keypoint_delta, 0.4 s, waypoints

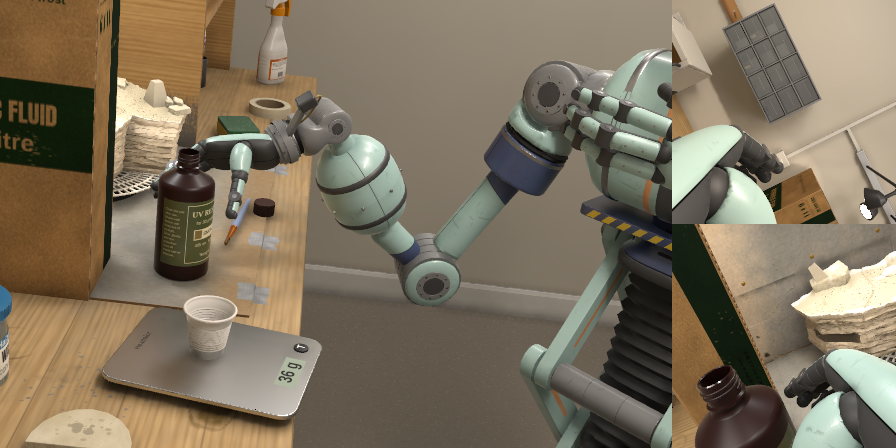R -127 489 1169, -36 59 -73, -91 -3 42, 96, tips 15 -12 123, 21 105 124, 4 106 126, -13 106 121. L 291 192 815, -54 -17 82, 84 -4 55, 96, tips 15 12 123, 21 -106 124, 4 -106 125, -13 -107 122. Camera 589, 5 39 92, 99 -13 0

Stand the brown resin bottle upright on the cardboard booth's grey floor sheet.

R523453550501501499501501499t500499500i500500500m500500500r500500500
